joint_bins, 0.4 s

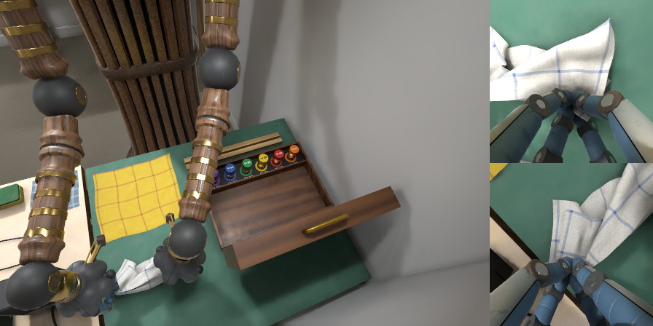R joints -7 20 21 71 1 -91 -23, 679 -282 69, 0 14 -99, 98 17 3, 0, tips 0 -7 180, 8 3 183, -6 12 179, -13 1 179. L joints -19 30 -13 51 18 -73 -18, 689 -102 52, 2 -22 -97, -72 67 -17, 0, tips 0 13 180, 12 2 182, 0 -5 182, -13 -2 181. Torso joints 606. Camera 839 -25 922, -43 25 -87, 35 93 9

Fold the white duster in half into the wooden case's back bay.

127 128 127 140 128 117 129 0 128 128 128 128 128 128 128 128 128 128 128 128 129 125 128 145 127 115 131 0 128 128 128 128 128 128 128 128 128 128 128 128 128
